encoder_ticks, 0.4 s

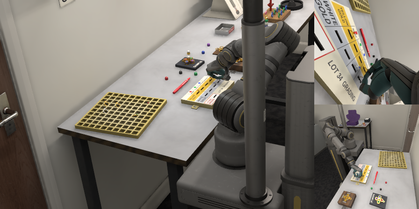R joints 115 54 62 104 -70 14 -23, 326 -457 879, 0 -47 -88, 100 -6 3, 0, tips 15 31 90, 16 42 91, 6 37 59. Torso joints 526. Base. Camera -466 1201 1844, 48 -72 -50, -86 -49 -11
3357,2659,2756,3232,1248,2202,1787,0,15,31,90,16,42,91,6,37,59,526,0,0,2048

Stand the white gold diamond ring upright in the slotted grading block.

3351,2658,2747,3232,1244,2195,1792,0,15,32,89,16,41,91,6,37,59,526,0,0,2048
